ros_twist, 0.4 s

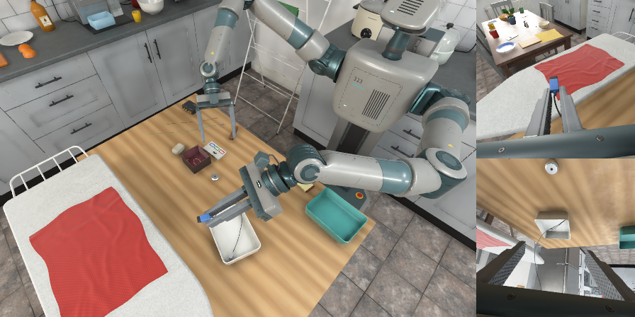R 632 -346 252, 48 62 -62, -79 61 0, 110. L 924 -68 390, 73 -44 -52, -51 -86 0, 15. Camera 1068 155 948, -46 -42 -78, -67 74 -1

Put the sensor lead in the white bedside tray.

right_twist: {linear: {x: 0.000, y: 0.000, z: 0.000}, angular: {x: 0.00, y: 0.00, z: 0.00}}
right_gripper: {position: 0.110}
left_twist: {linear: {x: 0.009, y: 0.178, z: -0.126}, angular: {x: 0.11, y: 0.18, z: 0.00}}
left_gripper: {position: 0.000}
